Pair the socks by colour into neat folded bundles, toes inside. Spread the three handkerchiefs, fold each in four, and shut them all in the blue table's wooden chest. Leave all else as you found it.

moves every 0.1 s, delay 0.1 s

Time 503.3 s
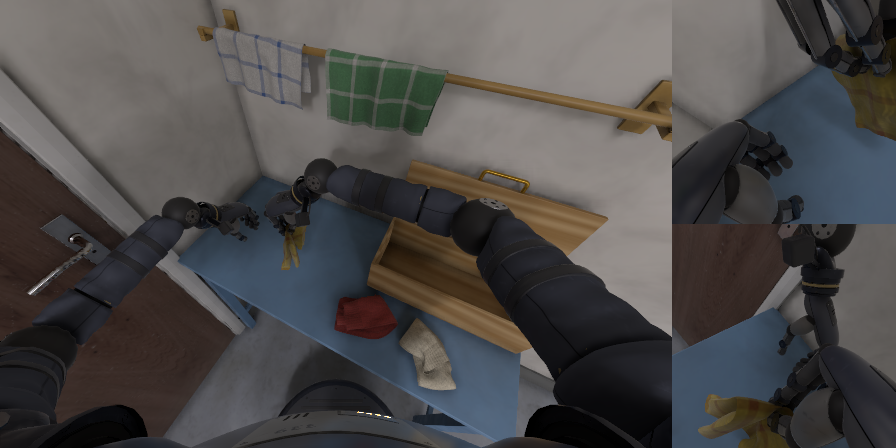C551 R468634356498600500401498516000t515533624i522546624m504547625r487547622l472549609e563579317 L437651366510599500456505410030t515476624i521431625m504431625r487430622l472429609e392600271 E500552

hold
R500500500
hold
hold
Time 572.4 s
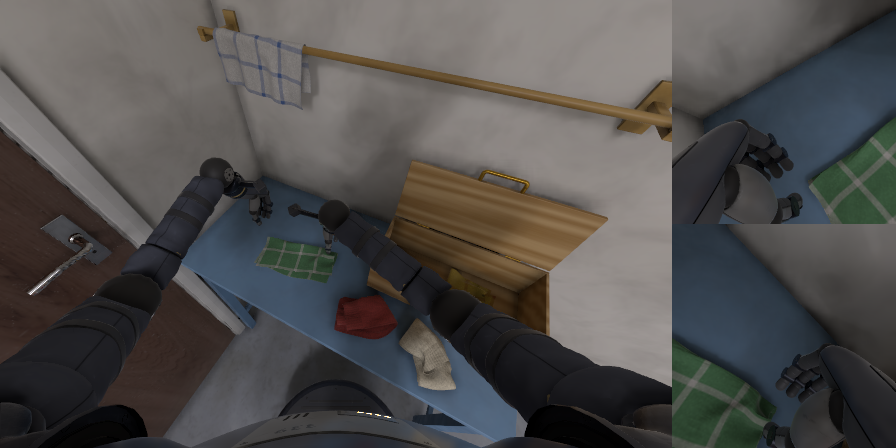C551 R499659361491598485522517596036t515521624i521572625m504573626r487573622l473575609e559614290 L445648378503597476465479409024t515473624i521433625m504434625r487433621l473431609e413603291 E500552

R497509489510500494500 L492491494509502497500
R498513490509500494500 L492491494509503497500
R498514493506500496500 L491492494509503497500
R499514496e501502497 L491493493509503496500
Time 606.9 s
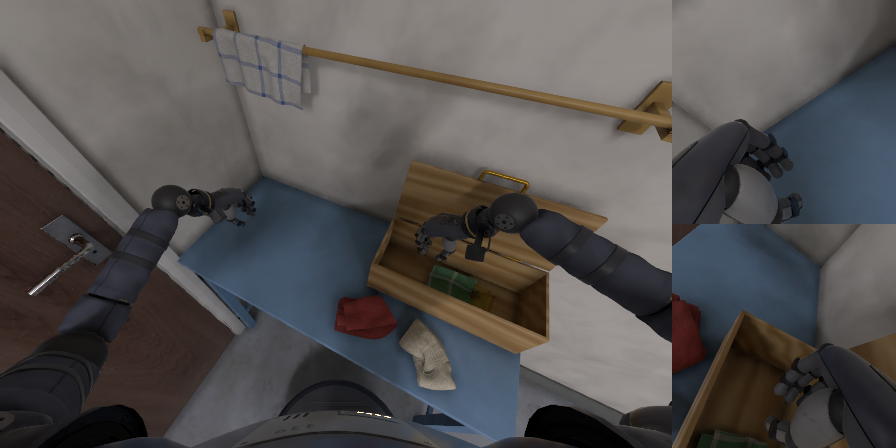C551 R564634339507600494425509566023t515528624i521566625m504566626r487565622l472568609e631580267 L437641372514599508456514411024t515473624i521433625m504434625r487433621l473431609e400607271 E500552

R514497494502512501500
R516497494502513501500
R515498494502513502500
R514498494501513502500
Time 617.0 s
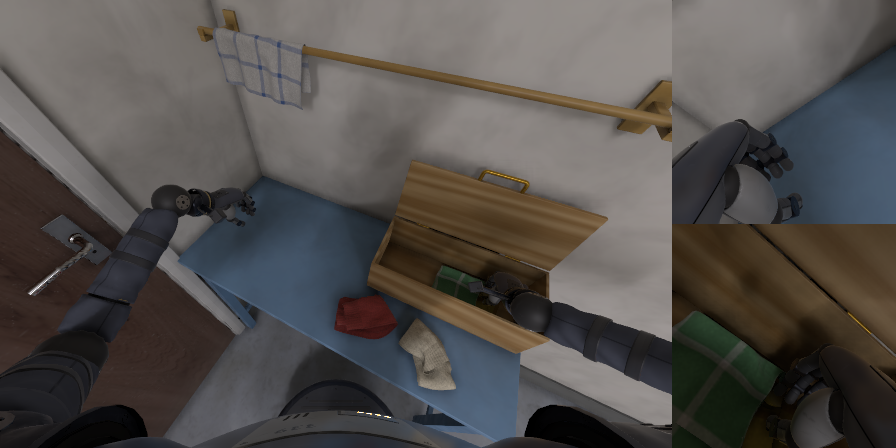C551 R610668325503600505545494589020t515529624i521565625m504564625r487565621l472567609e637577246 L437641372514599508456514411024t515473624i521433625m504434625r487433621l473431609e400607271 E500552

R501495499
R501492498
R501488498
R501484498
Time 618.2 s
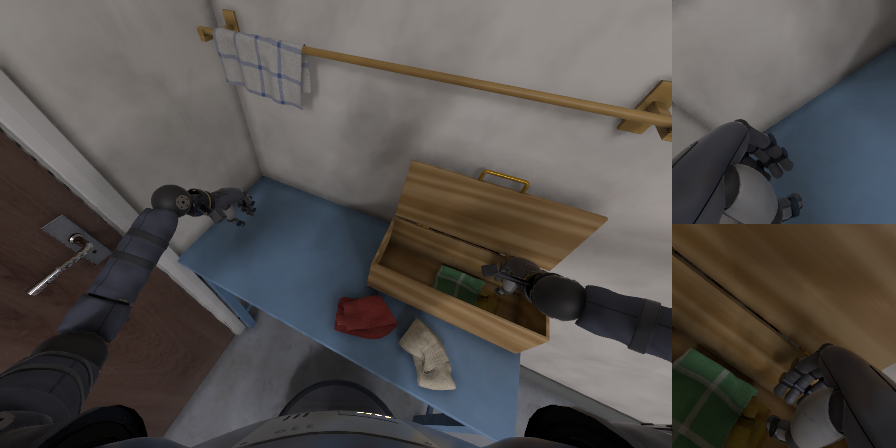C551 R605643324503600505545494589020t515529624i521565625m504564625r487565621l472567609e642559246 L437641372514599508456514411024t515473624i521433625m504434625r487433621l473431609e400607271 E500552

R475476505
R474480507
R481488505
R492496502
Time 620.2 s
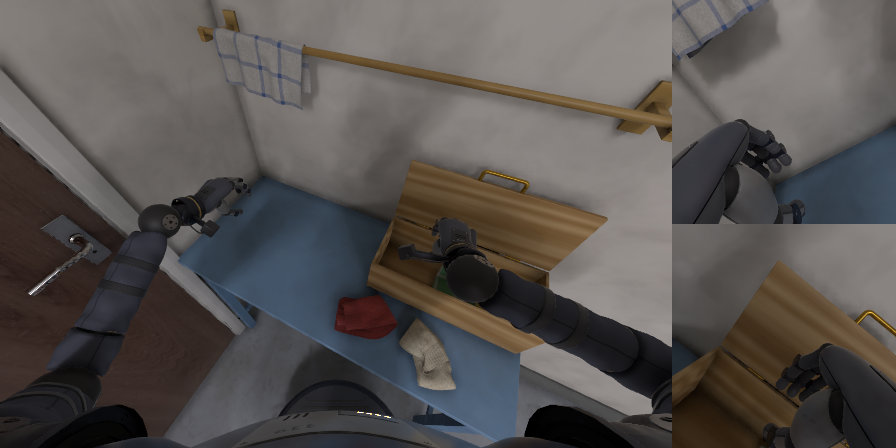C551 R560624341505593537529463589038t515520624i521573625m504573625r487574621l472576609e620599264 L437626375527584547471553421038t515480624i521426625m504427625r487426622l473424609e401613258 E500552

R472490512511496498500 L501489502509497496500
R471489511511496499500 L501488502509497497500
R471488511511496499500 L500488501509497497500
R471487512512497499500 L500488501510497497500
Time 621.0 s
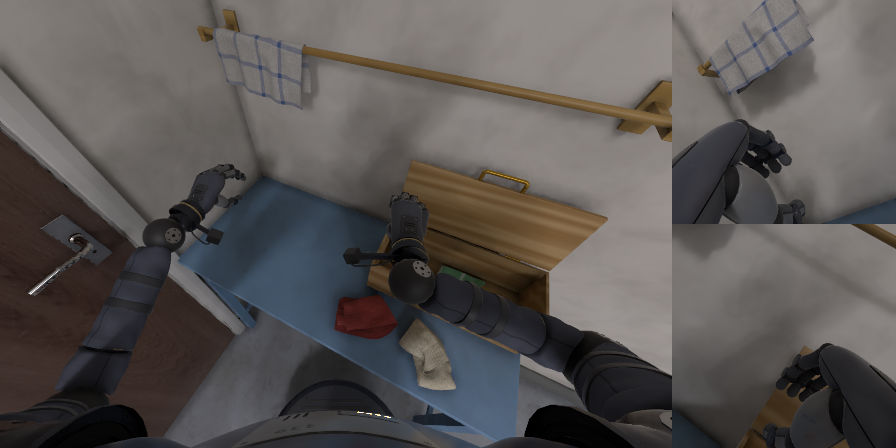C551 R534612353504574567516433572038t515520624i521573625m504573625r487574621l472576609e602610275 L438614378529564571484576437038t515480624i521426625m504427625r487426622l473424609e404617253 E500552

R472486511513496499500e482505511 L501488502510498497500
R473487510513496499500e483504511 L500488503510498497500
R475487510513496499500e484503510 L500489503510498498500
R477488510513496498500e486502510 L500489503510497498500
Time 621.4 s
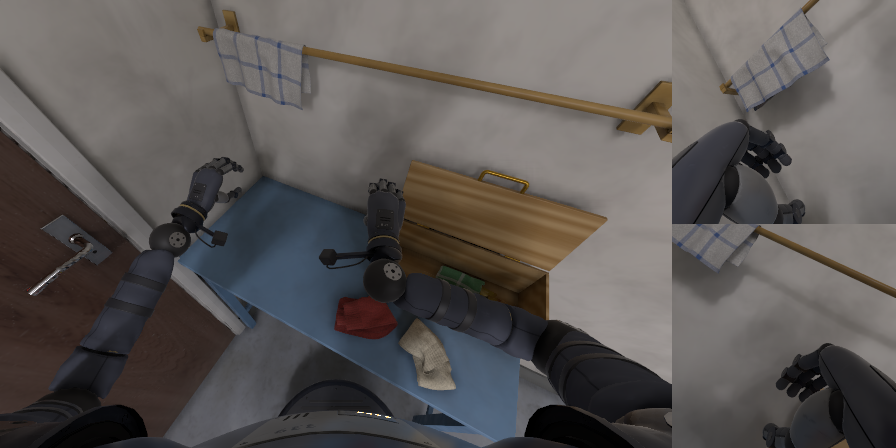C551 R521605358501559581511419558038t515520624i521573625m504573625r487574621l472576609e594612280 L438609380529551581489586449038t515480624i521426625m504427625r487426622l473424609e398612253 E500552

R478489509513496498500e487500510 L500489502511498498500e481482509
R479489508513496499500 L500489502511498498500e482482510
R480490508512496499500 L499489503511498498500e492490509
R481491508512497499500 L500490503511498498500e499497508
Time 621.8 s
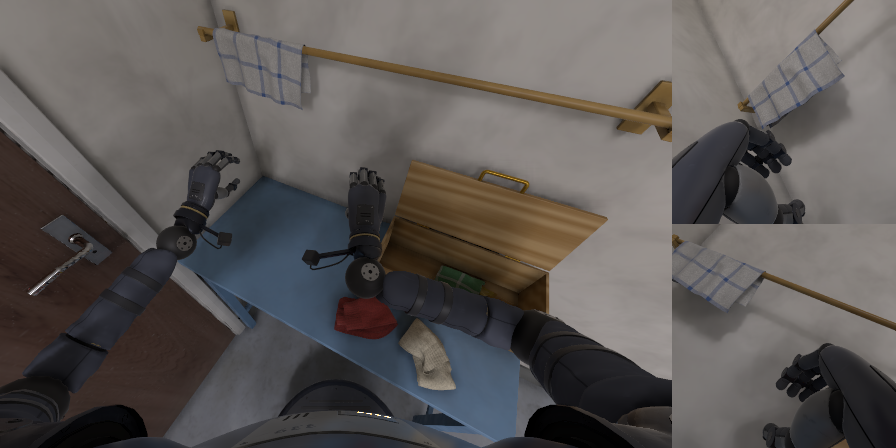C551 R512600362497544590506410544038t515520624i521573625m504573625r487574621l472576609e589612283 L438604381527538588493592462038t515480624i521426625m504427625r487426622l473424609e393607256 E500552

R482492507513497499500 L501489502511498498500
R483492507513497499500 L500489503511498498500
R484492507513497499500 L501489503511498498500
R485493506513497499500 L500489503511498499500
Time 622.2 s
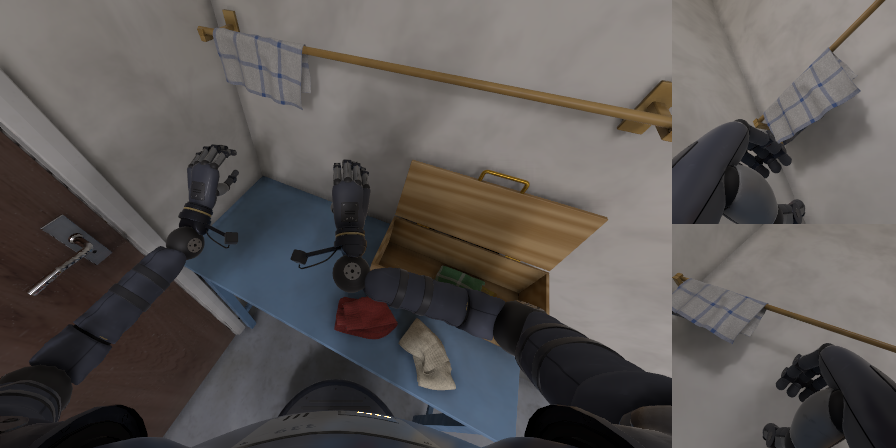C551 R503595366493523597503403523038t515520624i521573625m504573625r487574621l472576609e582611288 L437598383525520595497598480038t515480624i521426625m504427625r487426622l473424609e394607260 E500552

R486493506513497499500 L500490503510498499500
R489494505510498499500 L500491503509499499500
R493496503507498499500 L500494502506499499500
R497498501504499499500 L500496501503499499500
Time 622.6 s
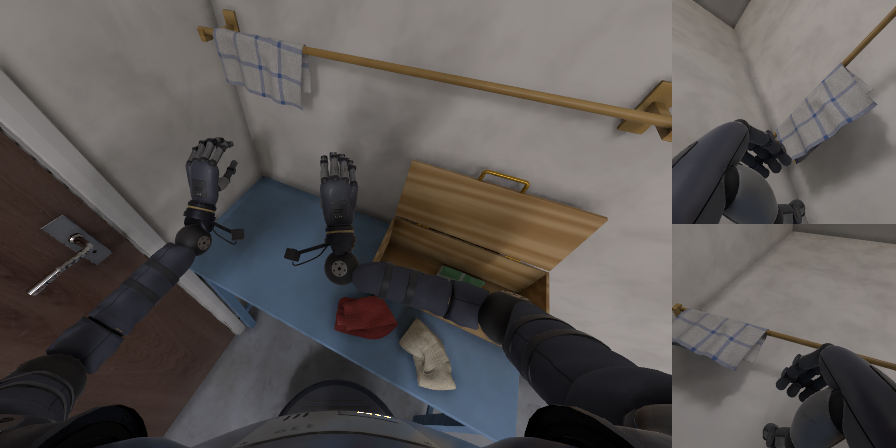C551 R497592368490506599501400506038t515520624i521573625m504573625r487574621l472576609e578610292 L437593384523505597499600495038t515480624i521426625m504427625r487426622l473424609e396608264 E500552

hold
hold
R500500500
hold
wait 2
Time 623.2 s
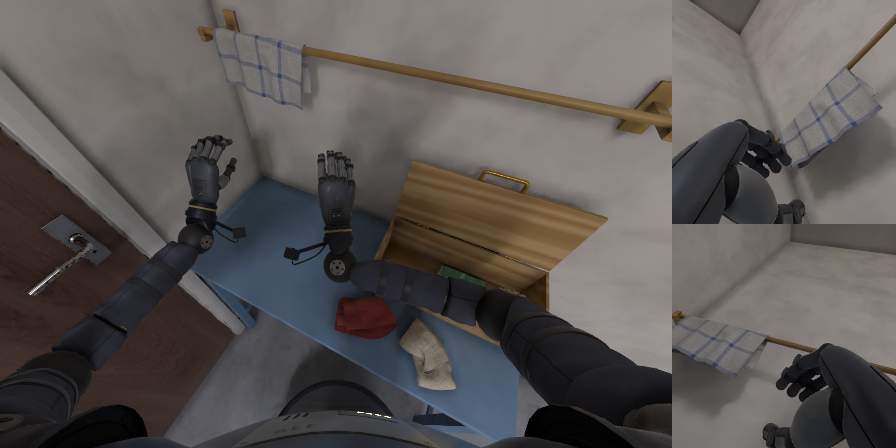C551 R497591368489504599500400504038t515520624i521573625m504573625r487574621l472576609e578610292 L437593384522504597500600496038t515480624i521426625m504427625r487426622l473424609e396608264 E500552

R500500500
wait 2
R497499503502500500500 L499498503503499500500
R493497506505499500500 L498495508505498500500
R488495510508499500500 L498492513507498500500
R486494513509499499500 L497489515509497499500
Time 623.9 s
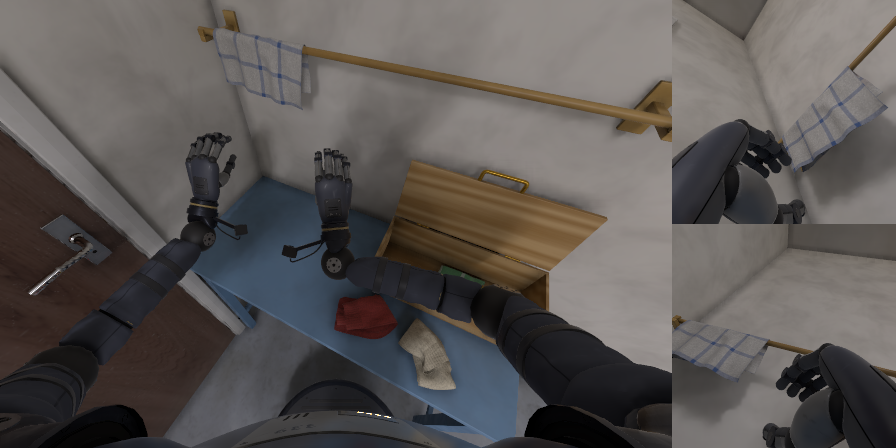C551 R493590371488497599500400497038t515520624i521573625m504573625r487574621l472576609e574609295 L436590387520497598500600503038t515480624i521426625m504427625r487426622l473424609e399608268 E500552

R484493513510499499500 L497489516510497499500
R484493512510499499500 L497488516510497499500
R485493512510499499500 L496488515510496499500
R485493513510499499500 L497488515510496499500
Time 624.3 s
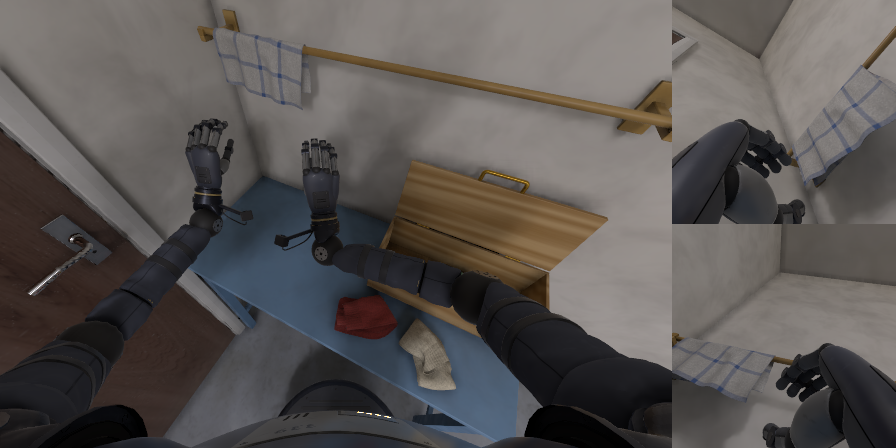C551 R486586377487481597499402481038t515520624i521573625m504573625r487574621l472576609e565605300 L435584394515481597501598519038t515480624i521426625m504427625r487426622l473424609e405608278 E500552

R485493514510499499500 L497488516510497500500
R484494514510498499500 L496489517510497500500
R484494513509498499500e470482513 L496489517510496499500
R485493512509499499500e469479513 L497489516510496499500
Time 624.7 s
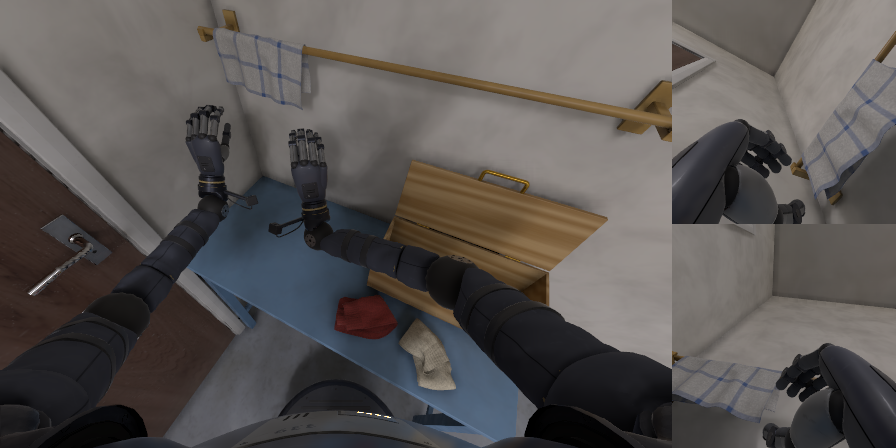C551 R479583382484467593498406466038t515520624i521573625m504573625r487574621l472576609e552599305 L433579401510466594500594534038t515480624i521426625m504427625r487426622l473424609e414604290 E500552

R488494510508500499500 L498490512508497499500
R492496507505500500500 L499493508505498499500
R496497503502500500500 L499496504503499500500
hold
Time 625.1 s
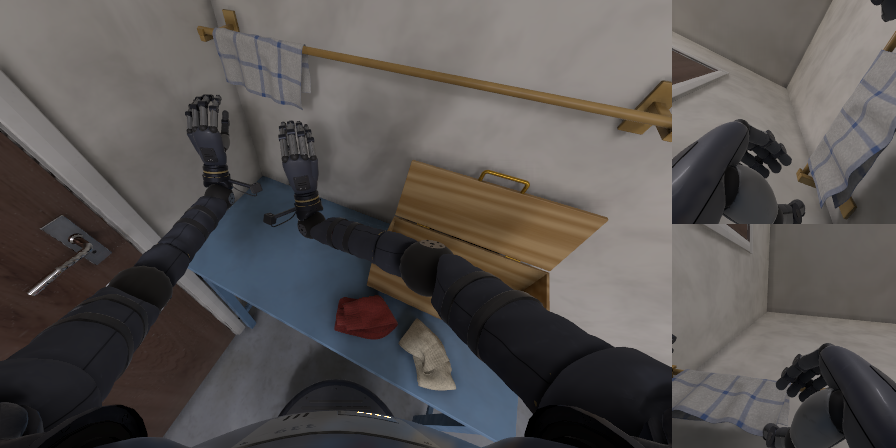C551 R475581385483459590498409458038t515520624i521573625m504573625r487574621l472576609e543594307 L432575405506458590500591542038t515480624i521426625m504427625r487426622l473424609e419600297 E500552

R500500500500500500500
hold
hold
hold
L500499500
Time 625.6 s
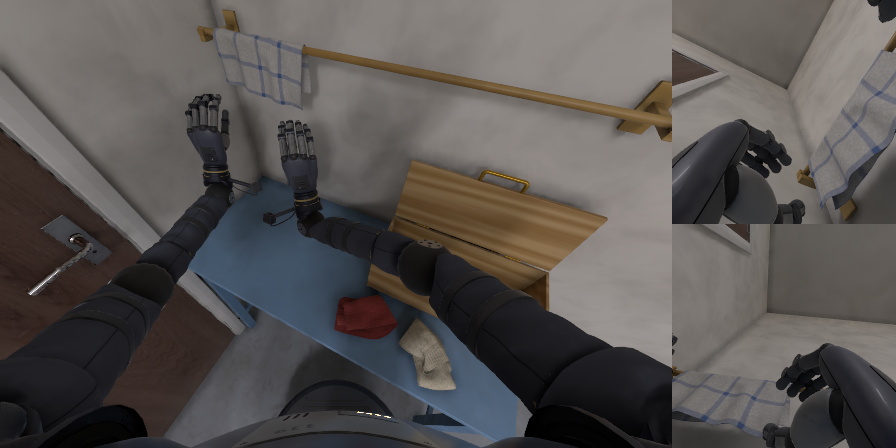C551 R475581386483459589498409458038t515520624i521573625m504573625r487574621l472576609e542594307 L432575405506457590499590543038t515480624i521426625m504427625r487426622l473424609e420600298 E500552

R501499500e505503502 Le496504499
Re508507504 Le493509498
Re509509504 Le493512497
Re509510504 Le494513497
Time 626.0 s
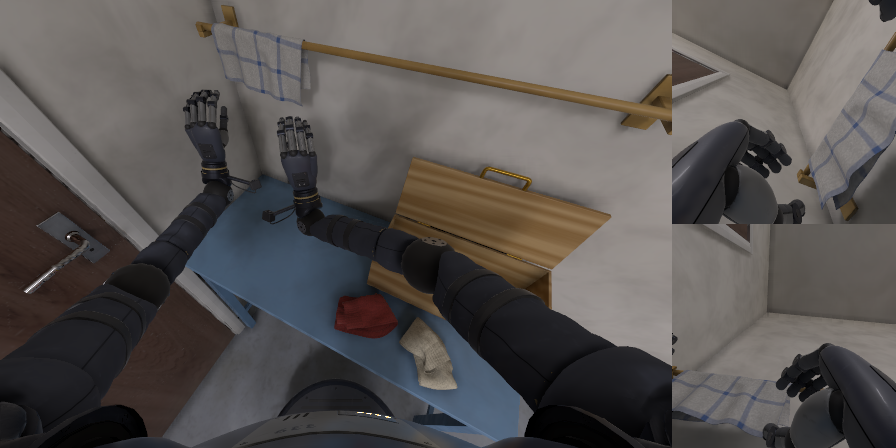C551 R475577386483459590498409458038t515520624i521573625m504573625r487574621l472576609e544593308 L432572405507457590499590543038t515480624i521426625m504427625r487426622l473424609e418599297 E500552

Re509512505 Le493515497
Re510513505 Le493517497
Re510514505 Le493517498
Re509514505 Le493517498
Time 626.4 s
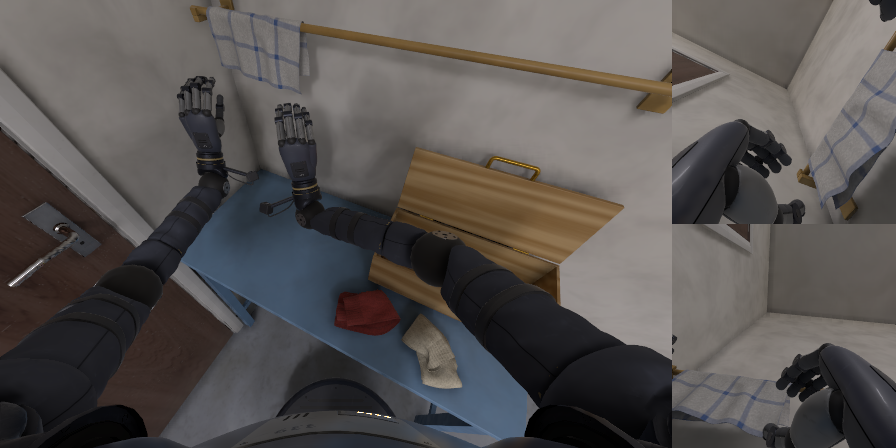C551 R475569386483459590498409458038t515520624i521573625m504573625r487574621l472576609e548591310 L432564406506458590499590543038t515480624i521426625m504427625r487426622l473424609e415599296 E500552

Re508514505 Le494517499
Re507513504 Le495517499
Re506512504 Le496516499
Re505511503 Le496514500
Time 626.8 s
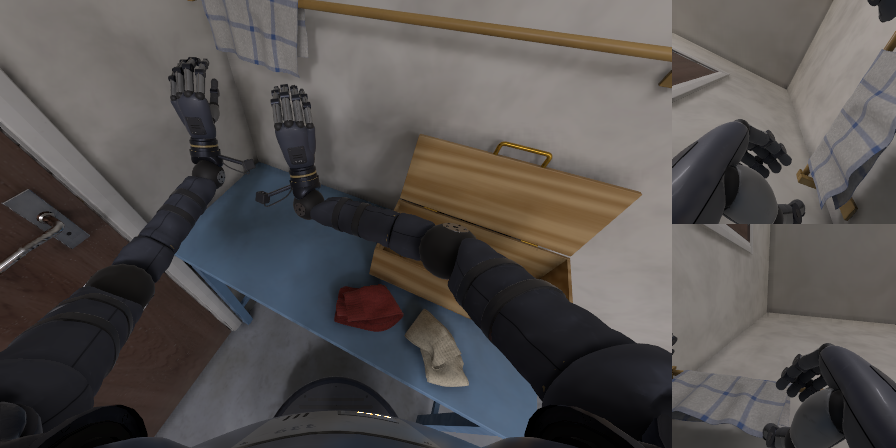C551 R475560386484459590498409458038t515520624i521573625m504573625r487574621l472576609e552588313 L432555405506457590499590543038t515480624i521426625m504427625r487426622l473424609e413597296 E500552

Re504510503 Le496512500
R500500499e503508502 Le497510500
Re502506501 L500501500
hold
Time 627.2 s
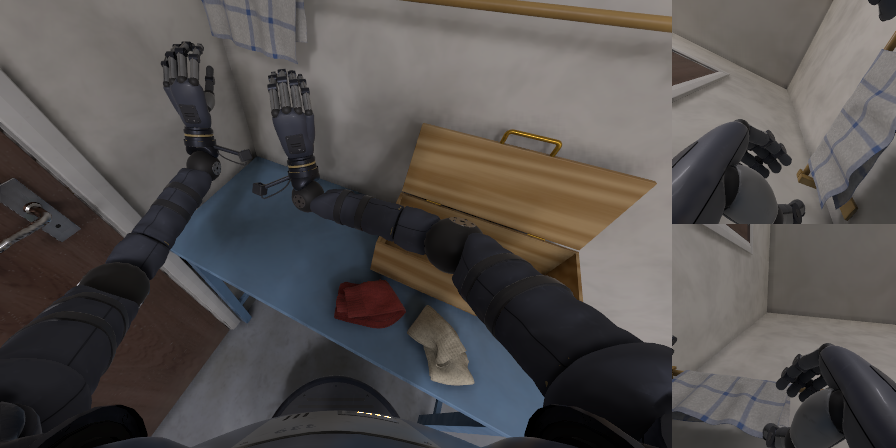C551 R475555386484459590498409458038t515520624i521573625m504573625r487574621l472576609e553586313 L432550406506457590499590543038t515480624i521426625m504427625r487426622l473424609e412596296 E500552

R500501500
hold
hold
hold
R501499503t500499500i500501500m500501500r500501500l500501500 L501499503500501500500t500499500i500501500l500501500
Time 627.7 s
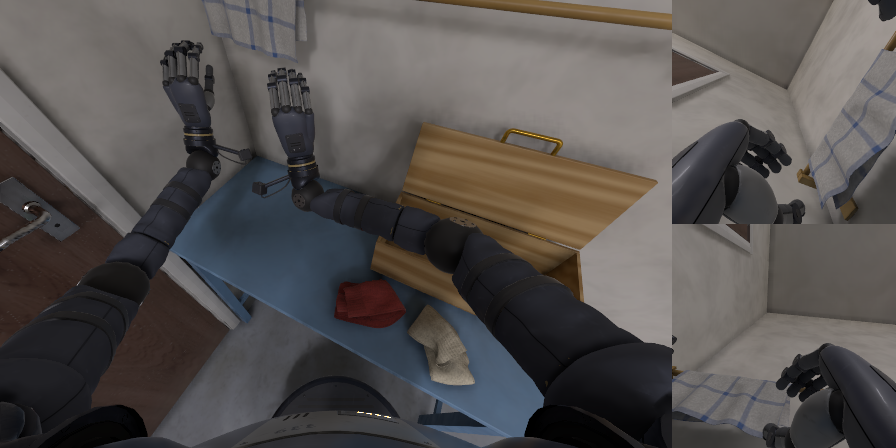C551 R475555386483459590498409458038t515520624i521573625m504573625r487574621l472576609e553587313 L432550406506457590499590543038t515480624i521426625m504427625r487426622l473424609e412596296 E500552

R501498507501501500500 L501498507
R501497511502502500500e493492504 L501497511500502500500
R502496514502503500500e491488506 L502497513500502499500
R503495515502503500500e490488505 L502495514500502499500
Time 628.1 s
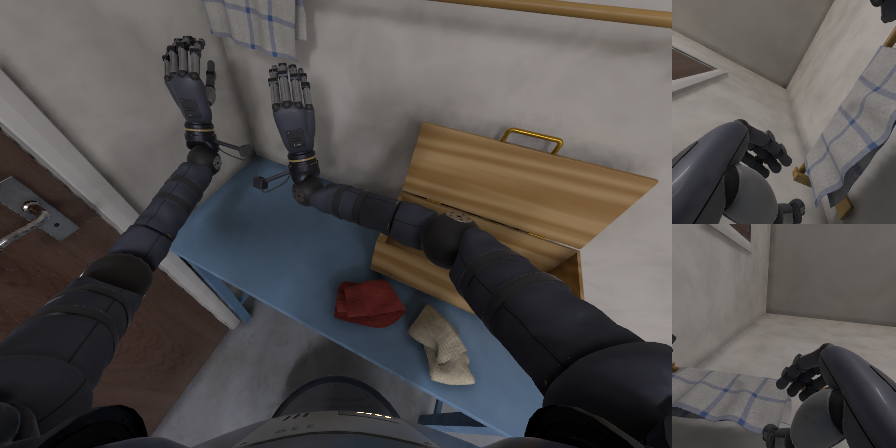C551 R476553389485457589497410456039t515520624i521574626m503574625r487575621l472576609e551584315 L432548409508457590501590543037t515479624i521427625m504427625r487426622l472425609e413594299 E500552

R503495514 L502495514
R502494513500501500500 L502495514
R502493514 L503495513500500500500
R503494514 L503494513
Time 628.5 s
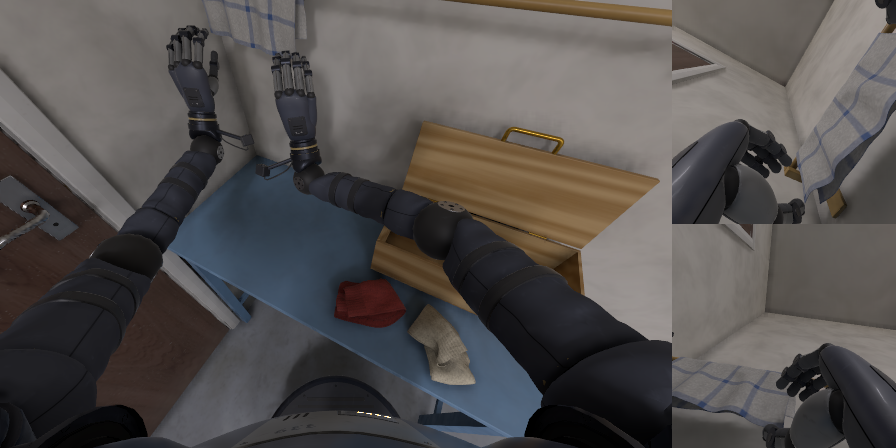C551 R477550396488456589496411455039t515520624i521574626m503574625r487575621l472577609e547580316 L433546416510457590502590543037t515479624i521427625m504427625r487426622l472425609e418589305 E500552

R503494513 L503493513
R503493513 L503492513500500500500
R503492512 L503493512
R503494510 L502494510
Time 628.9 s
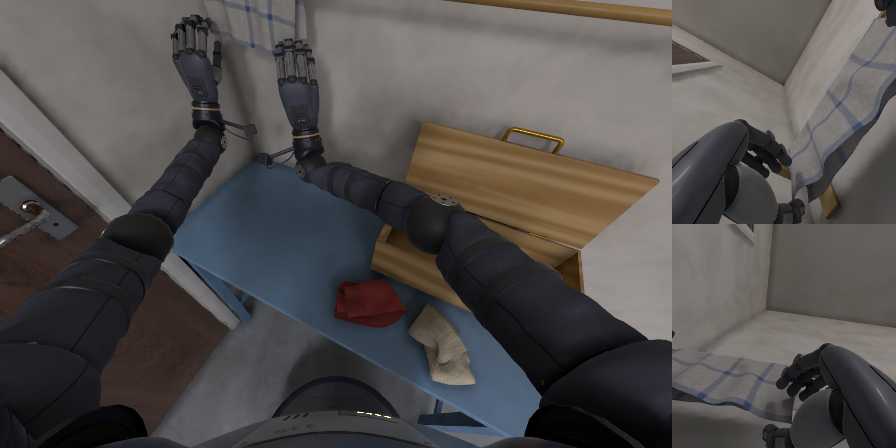C551 R478547403488456589496411455039t515520624i521574626m503574625r487575621l472577609e542575317 L434542422510457590502590543037t515479624i521427625m504427625r487426622l472425609e425580313 E500552

R501495507 L502495507
R500497503 L501498504
hold
hold
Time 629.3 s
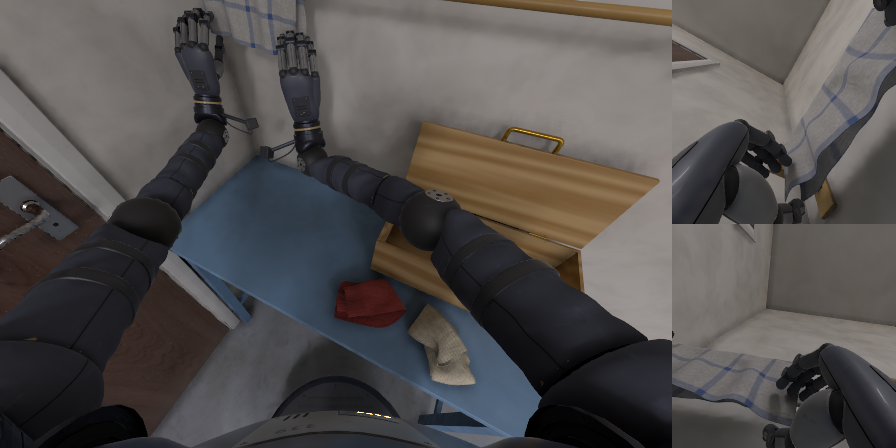C551 R478546405488456589496411455039t515520624i521574626m503574625r487575621l472577609e540574317 L435541424510457590502590543037t515479624i521427625m504427625r487426622l472425609e428577315 E500552

hold
R501500500
R501500501
R502500502
R502500503
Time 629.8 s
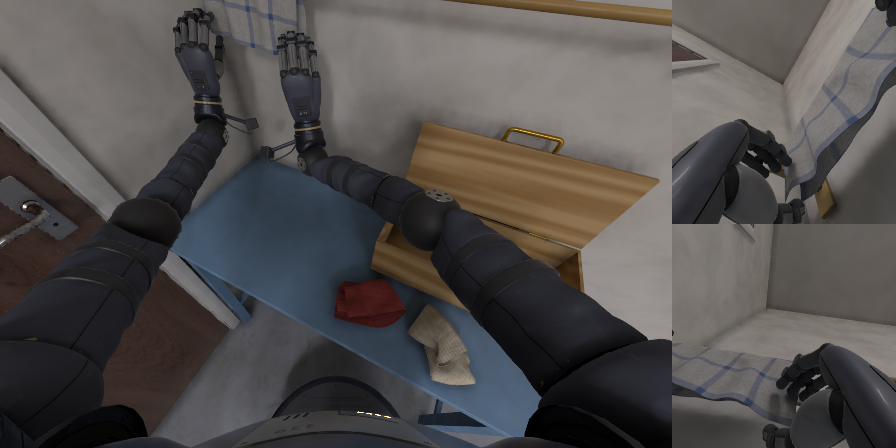C551 R479546405488456589496411455039t515520624i521574626m503574625r487575621l472577609e540574317 L435541424509457590502590543037t515479624i521427625m504427625r487426622l472425609e428577315 E500552

R502500503
R501500502
hold
hold
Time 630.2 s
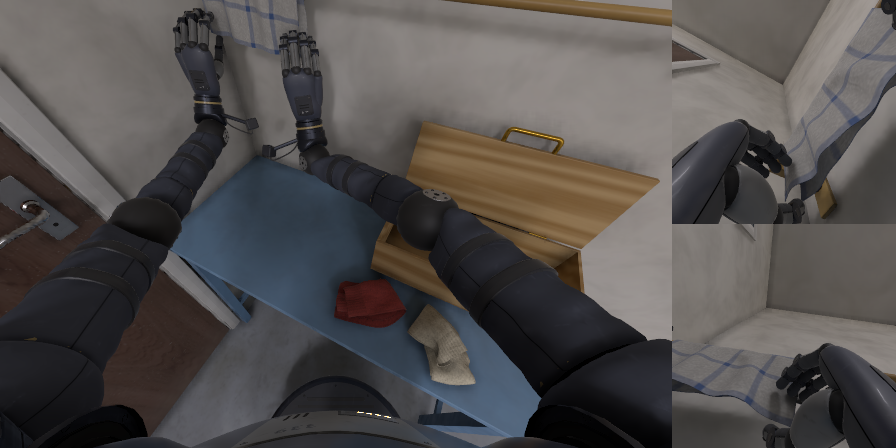C551 R479546406488456589496411455039t515520624i521574626m503574625r487575621l472577609e539573317 L435541424509457590502590543037t515479624i521427625m504427625r487426622l472425609e428577315 E500552

hold
hold
hold
R500500499
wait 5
Rt500506500i500495500m501495500r500495500l500495500 Lt500496500i500505500m500505500r500505500l500505500
hold
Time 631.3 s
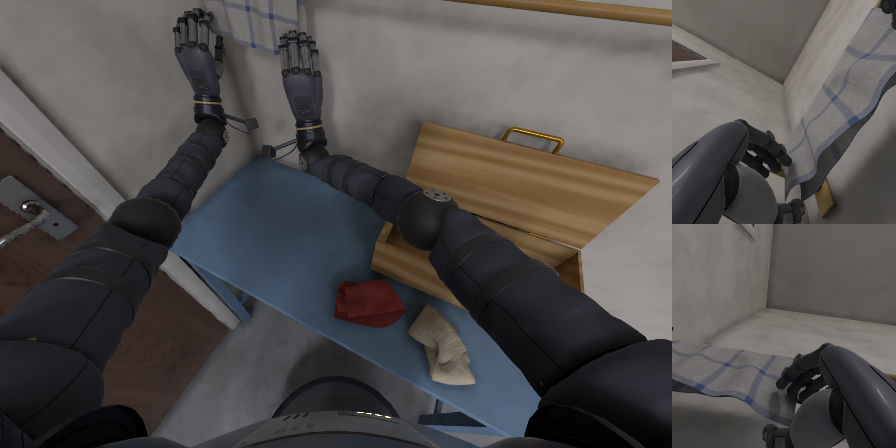C551 R479546406488456589496411455039t515520624i521574626m504574625r487575621l472576609e539574317 L435541424509457590502590543037t515479624i521428625m504427625r487426622l472425609e428577315 E500552

Ri500495500m500495500l500495500 Lt500496500i500505500m500505500r500505500l500505500
Rt500504500i500494500m500495500r500495500l500495500 Lt500497500i500505500m500505500r500505500l500505500
Rt500504500i500494500m500495500l500495500 Lt500497500i500505500m500505500r500505500l500505500
Rt500504500i500494500m500495500r500496500l500495500 Lt500497500i500505500m500505500r500505500l500505500
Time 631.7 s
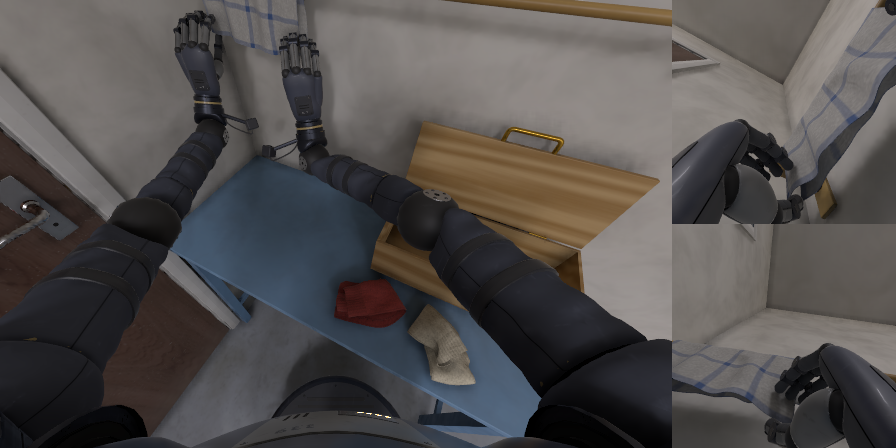C551 R479546406488456589496411455025t515526625i521566626m504567626r487568621l472569609e539574317 L435541424509457590502590543025t515474624i521435625m504434625r487433622l472432609e428577315 E500552

Rt500505500i500494500m500495500r500495500l500495500 Lt500496500i500505500m500505500r500505500l500505500
Rt500505500i500494500m500495500l500495500 Lt500496500i500505500m500505500r500505500l500505500
Rt500505500i500494500m500494500r500495500l500495500 Lt500496500i500505500m500505500r500505500l500505500
Rt500505500i500494500m500494500r500495500l500495500 Lt500496500i500506500m500505500r500505500l500505500
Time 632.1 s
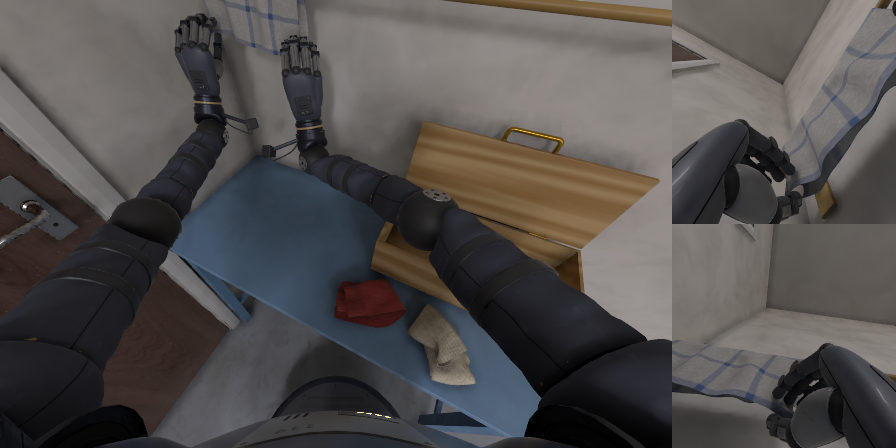C551 R479546406488456589496411455013t515532625i521559626m504561626r487563621l472563609e539574317 L435541424509457590502590543014t515470624i521441626m504440625r487440622l472439609e428577315 E500552

Rt500505500i500494500m500494500r500495500l500495500 Lt500496500i500506500m500505500r500505500l500505500
Rt500505500i500493500m500494500r500495500l500495500 Lt500496500i500506500m500505500r500505500l500505500
Rt500505500i500493499m500494500r500495500l500495500 Lt500496500i500506499m500505500r500505500l500505500
Rt500505500i500494499m500494500r500495500l500495500 Lt500496500i500506499m500505500r500505500l501505500
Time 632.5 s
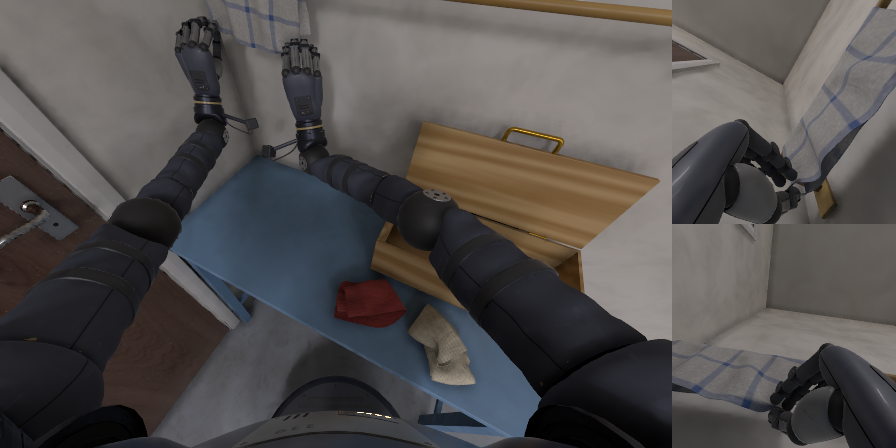C551 R479546406488456589496411455000t515537625i521552626m504553626r487556621l472557609e539574317 L435541424509457590502590543003t515465624i521447626m504446625r487446622l472445609e428577315 E500552

Rt500507499m500494499r500495500l500495500 Lt500495500i500505499m500505500r500505500l501505500
Rt500507499i499497499m500497499r500494500l500495500 Lt500495500m500505500r500505500
Rt501511497i499494498m500496498r500494500 Lt500494500
Rt502517495i499491497m500495497 Lt500493499l500501500
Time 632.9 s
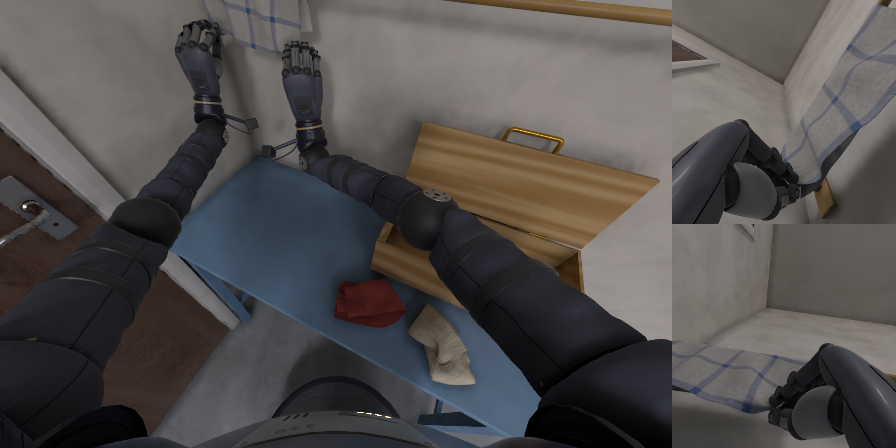C551 R479546406488456589496411455000t514537626i521551626m504551627r487550622l472551609e539574317 L435541424509457590502590543000t515463625i521451625m504452626r487452622l473450609e428577315 E500552

Rt502520493i499489496m501494497 Lm500502499
Lt501488496i500505498m500503498
Rm501494497 Lt502483494i499508497m501505497
Lt503482493i499509496
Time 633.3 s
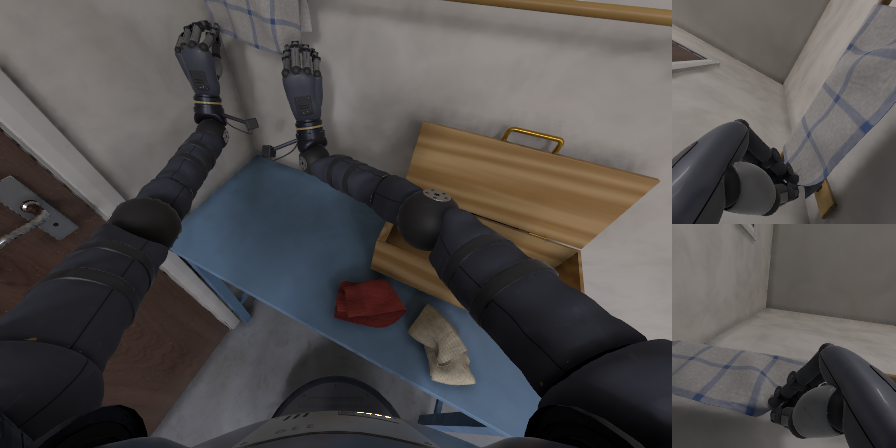C551 R479546406488456589496411455000t513539625i522549625m504550626r487547622l472549609e539574317 L435541424509457590502590543000t514461625i521452625m504453626r487453622l473451609e428577315 E500552

Ri498491496
hold
hold
hold
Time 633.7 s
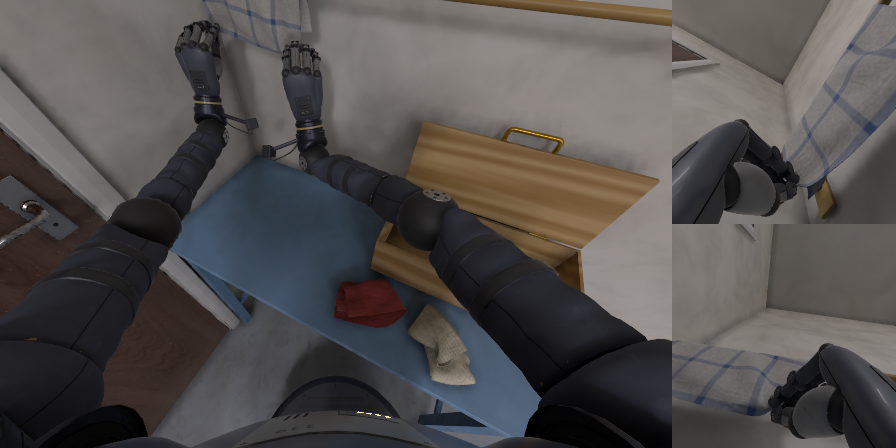C551 R479546406488456589496411455000t513539625i522549625m504551626r487547622l472549609e539574317 L435541424509457590502590543000t514459624i522451625m505453626r487453622l473451609e428577315 E500552

hold
hold
hold
hold
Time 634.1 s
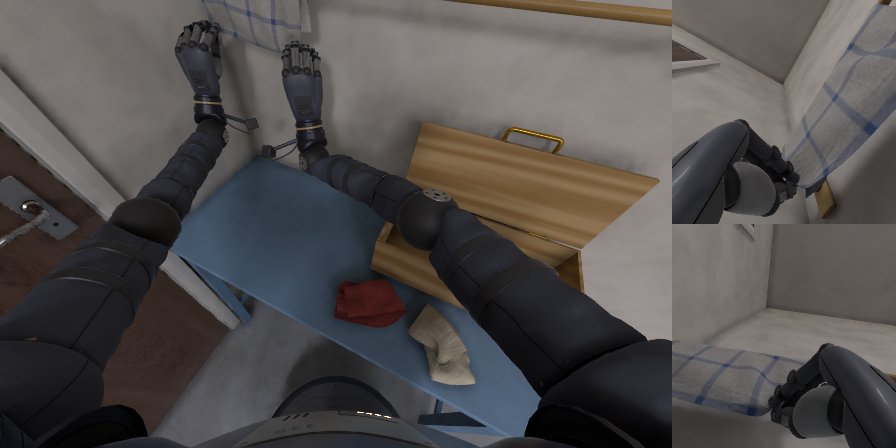C551 R479546406488456589496411455000t513540625i522549625m504551627r487547622l472549609e539574317 L435541424509457590502590543000t514458624i522451625m505453626r487453622l473451609e428577315 E500552

hold
hold
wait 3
R500500500501500500500t504517494i498491497m500494497r500501500 Lt503487495i498508497m500504498r500499500l500499500
Rt503506497i499501500m500503499r500509501l499507501 L500499500501500500500t502497498i499499500m499495500r500492501l497492501
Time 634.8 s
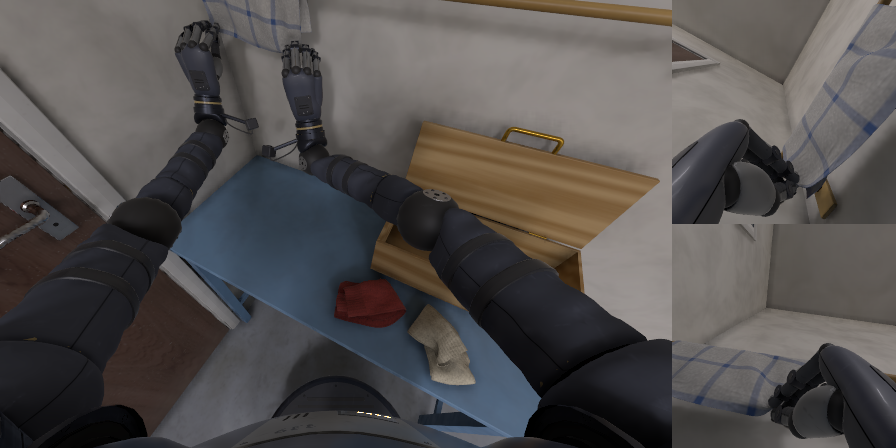C551 R479546406488456589496411455000t513540625i522549625m504551627r487547622l472549609e539574317 L435541424510457590502590543000t514458624i522451625m505453626r487453622l473451609e428577315 E500552

Rt502489499i500516501m500514500r498521501l499519501 Lt501513500i500484501m499478502r499479501l498481501
Rt502480500i500521501m501519500r499524501l499522500 Lt501522501i500478501m500477500r499476500l500475500
Rt502478500i499523499m500515499r501514499l501519499 Lt501522501i500477499r501484499l502481499
Rt500487500i499513499m500512499r502509499 Lt500513500i500486498m500490498r501491499l502492499
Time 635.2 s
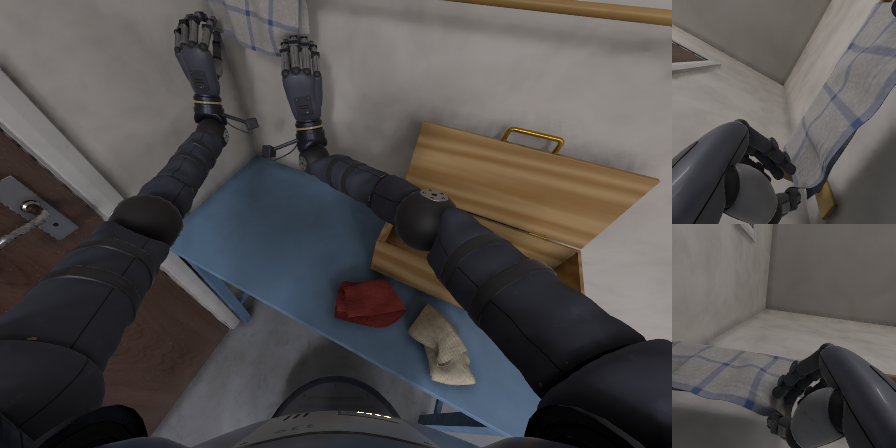C551 R479546406488455588496411454030t515523625i521569626m504568626r486570622l471572610e538573316 L435541424510456589502590544031t515477625i521431626m504430626r487430622l472427610e429576315 E500552

Rr501505499l501505499 Li500495499m500495499r501495500l501497499
Ri500501500 Lt500501500r500497500
Rt500501500 Ll500498500
Rt500501500
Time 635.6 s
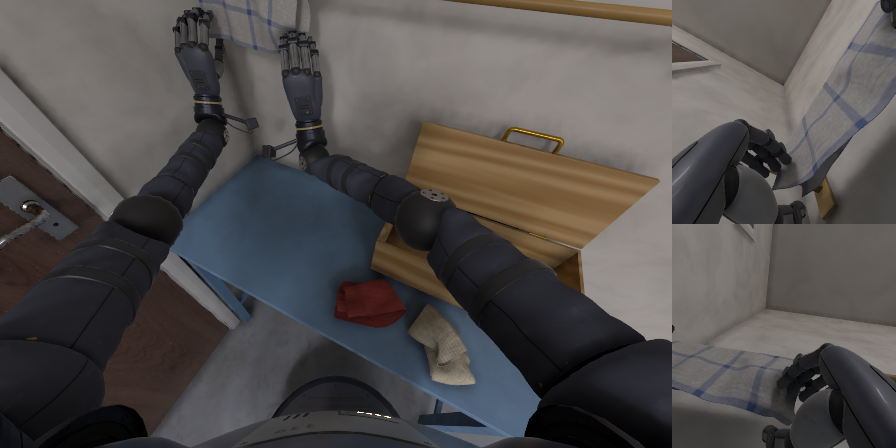C551 R479546406488455589496411454041t515519624i521575625m504574625r487575621l472576609e538573316 L435541424509456589502590544041t515481624i521426625m504426625r487425622l472424609e429576315 E500552

R501498499 L500499500
R501497499500500499500 L500498500500499499500
R500496500500499499500 L501496499500498499500
R500496500500498499500 L501496499500497499500
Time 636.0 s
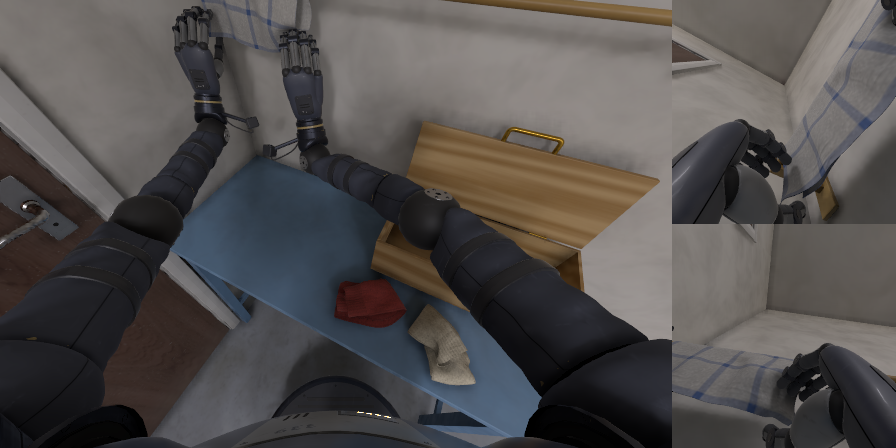C551 R479545406487455589495411454040t515519624i521575625m504574625r487575621l472576609e540573317 L435540424508456589502590544040t515481624i521426625m504426625r487425622l472423609e428577315 E500552

R500496500 L500496500500497499500
R501496500500499500500 L501497501500498499500
R501498501500499500500 L501498502
R501499502 L501499502
